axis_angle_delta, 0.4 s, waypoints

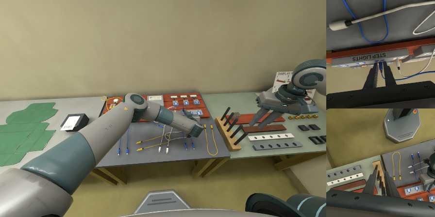R 395 -468 262, 0 0 -100, 42 91 0, 26. L 669 -204 73, 89 -1 -45, 0 100 0, 19. Base. Camera 135 -11 686, 68 -5 -73, -8 -100 0

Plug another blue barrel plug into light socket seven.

right position: 0.0 0.0 0.0
left position: 0.6 0.0 0.7; rotation: 0.01 1.00 0.05 18.0
base: 0.0 0.0 0.0
